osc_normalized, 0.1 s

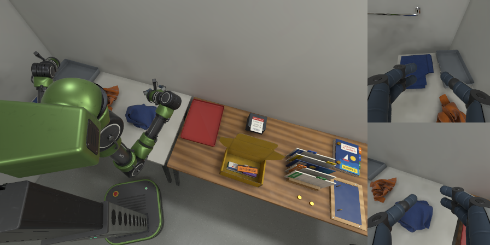R 481 -379 398, 82 0 -57, 0 -100 -1, 39, tips 0 -29 145, 12 28 147, -12 28 147. L 722 222 435, 52 62 -58, 77 -64 0, 40, tips 0 29 145, 12 -28 147, -12 -28 147. Base. Camera -212 -428 1228, 48 -7 -87, -17 -99 -1

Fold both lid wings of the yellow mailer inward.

[0.000, 0.000, 0.000, 0.000, 0.000, 0.000, 0.37, 0.000, 0.000, 0.000, 0.000, 0.000, 0.000, 0.000, 0.000, 0.000, 0.000, 0.000, 0.000, 0.000, 0.000, 0.000, 0.36, 0.000, 0.000, 0.000, 0.000, 0.000, 0.000, 0.000, 0.000, 0.000, -0.024, -0.050, -0.011]
